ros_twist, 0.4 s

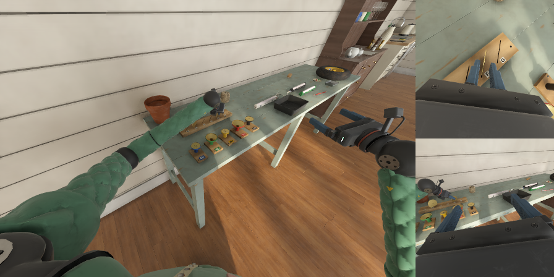R 629 -354 263, 93 35 -7, 36 -92 18, 110. L 930 75 59, 66 -8 -75, -12 -99 0, 22. Camera 143 11 545, 73 11 -67, 15 -99 0

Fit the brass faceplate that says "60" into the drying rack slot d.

right_twist: {linear: {x: 0.000, y: 0.000, z: 0.000}, angular: {x: 0.00, y: 0.00, z: 0.00}}
right_gripper: {position: 0.110}
left_twist: {linear: {x: 0.002, y: -0.001, z: 0.000}, angular: {x: 0.00, y: 0.00, z: 0.00}}
left_gripper: {position: 0.000}
